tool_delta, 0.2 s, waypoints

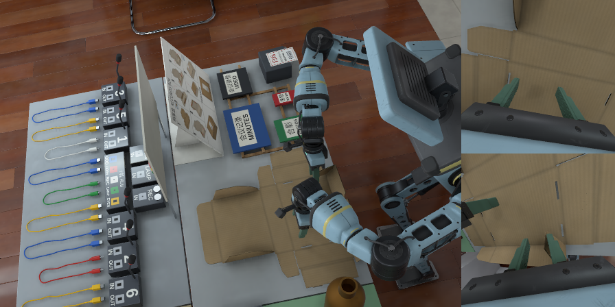R 134 1542 911, 3 96 -29, -18 29 94, 35. L 70 1581 750, -12 99 -3, -17 1 99, 74. Base. Camera 2407, -8 83 55, 99 10 0

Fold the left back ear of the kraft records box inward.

R529478509476505499539 L513460487503518493460 B500500500
